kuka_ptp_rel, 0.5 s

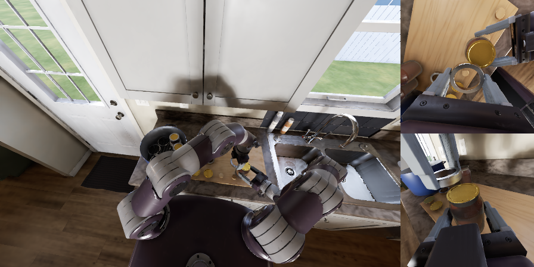R joints 48 74 24 100 -88 -75 -19, 384 -225 115, 68 69 -26, 71 -71 -1, 75. L joints -46 46 23 68 0 42 153, 401 -161 187, 1 0 -100, -96 -29 -1, 70. Torso joints 943. Base. Camera 18 5 903, 62 8 -78, 12 -99 0

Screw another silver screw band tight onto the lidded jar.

R: PTP_REL {A1 0.15, A2 0.05, A3 -0.05, A4 -0.07, A5 -0.18, A6 0.01, A7 0.09}
R: GRIP(49.8)
L: PTP_REL {A1 -2.01, A2 3.49, A3 -2.14, A4 -4.00, A5 -0.06, A6 2.68, A7 2.05}
L: GRIP(50.0)
